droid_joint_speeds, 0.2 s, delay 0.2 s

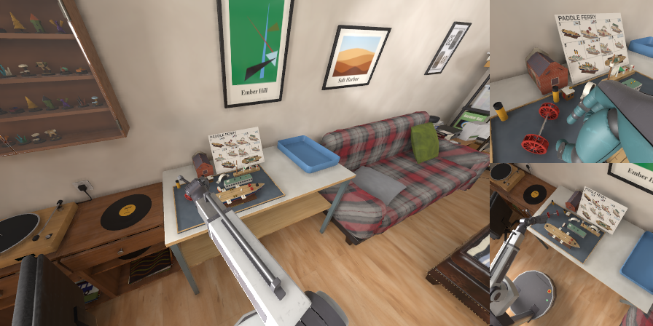R joints -18 89 89 -28 -46 88, 759 190 156, 42 41 -81, 69 -72 0, 11, tips 15 27 121, 16 68 123, 6 36 87, -9 31 78, -19 32 70. Torso joints 635. Base. Camera 37 143 812, 77 -26 -58, -32 -95 0

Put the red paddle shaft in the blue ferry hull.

[0.08, -0.15, 0.058, 0.30, 0.31, -0.36, 0.89, 0.001, -0.016, 0.006, 0.000, 0.019, 0.005, 0.000, 0.000, 0.000, 0.001, 0.000, 0.008, -0.002, -0.001, 0.005, 0.000, 0.000, 0.000, 0.00]
